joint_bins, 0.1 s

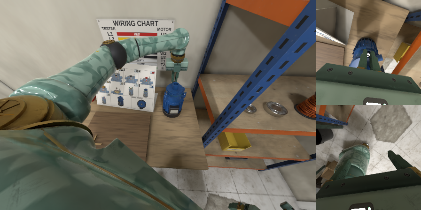R joints -10 43 -19 127 69 -113 81, 258 -288 -13, 0 -1 -100, -12 -99 1, 110. L joints 91 34 -84 66 121 -111 102, 591 269 216, 0 0 -100, 57 -82 0, 9. Torso joints 363. Base. Head 36 50. Camera 119 45 595, 52 38 -77, 59 -81 0

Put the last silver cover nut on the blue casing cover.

128 128 128 128 128 128 128 255 126 127 132 128 127 126 105 0 128 128 128 128 128 128
